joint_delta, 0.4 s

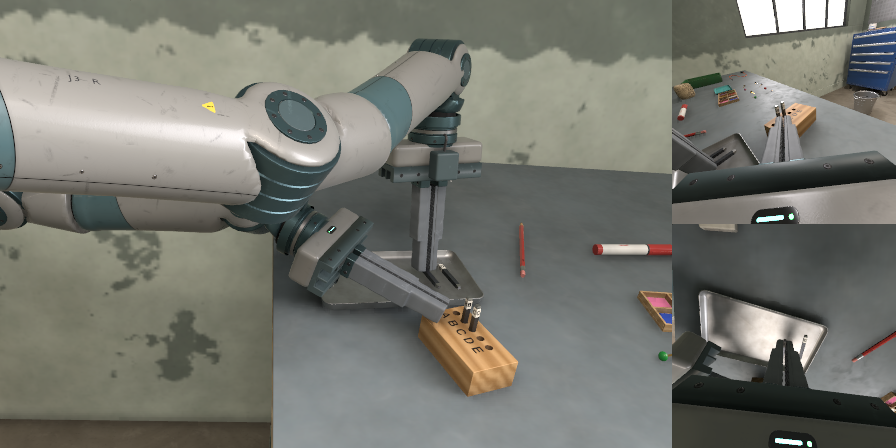R joints 74 16 -58 43 -130 104 -50, 788 -291 31, -7 -19 -98, 93 -36 0, 5. L joints 44 -17 -50 59 54 -27 149, 694 -390 49, 41 -88 -24, -91 -42 0, 3. Torso joints 651. Camera 144 -770 493, 62 63 -47, 75 -66 10

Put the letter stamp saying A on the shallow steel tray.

R499497498491499493496495 L501499499493497495503503
